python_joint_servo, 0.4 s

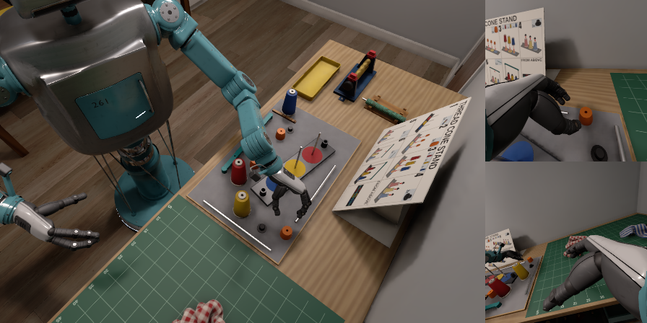R joints 5 64 2 132 75 -40 64, 448 -205 209, 10 86 -50, 99 -12 0, 96, tips 15 -12 123, 21 106 124, 4 106 125. L joints 53 26 -37 82 11 -70 92, 689 239 80, 42 -35 -84, -65 -76 0, 47, tips 15 -16 124, 21 -78 125, 4 -78 125. Torso joints 285. Base. Camera 878 -73 860, -44 33 -84, 59 81 1
right.servo_j([0.084, 1.110, 0.033, 2.302, 1.306, -0.696, 1.123])
right.gripper.move(0.096)
right.move_thumb(0.015, -0.012, 0.123)
right.move_index(0.021, 0.106, 0.124)
right.move_middle(0.004, 0.106, 0.125)
left.servo_j([0.919, 0.446, -0.653, 1.425, 0.190, -1.228, 1.606])
left.gripper.move(0.047)
left.move_thumb(0.015, -0.016, 0.124)
left.move_index(0.021, -0.078, 0.125)
left.move_middle(0.004, -0.078, 0.125)
torso.move(0.285)
base.move(0.000, 0.000, 0.000)

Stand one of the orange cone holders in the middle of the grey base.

left.servo_j([0.942, 0.340, -0.678, 1.208, 0.124, -1.082, 1.626])
left.gripper.move(0.045)
left.move_thumb(0.015, -0.018, 0.124)
left.move_index(0.021, -0.076, 0.125)
left.move_middle(0.004, -0.076, 0.125)
